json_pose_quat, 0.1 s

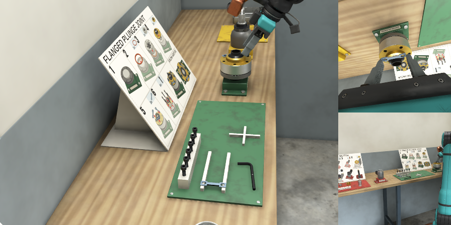R 576 -503 940, 54 -6 -84, 12 99 0, 57. Camera 655 687 1427, 13 -85 -51, -99 -11 -8
{"arm": {"position": [0.576, -0.503, 0.940], "rotation": [0.280, 0.058, 0.958, -0.016], "gripper": 0.057}}

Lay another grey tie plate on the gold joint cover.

{"arm": {"position": [0.575, -0.502, 0.940], "gripper": 0.054}}
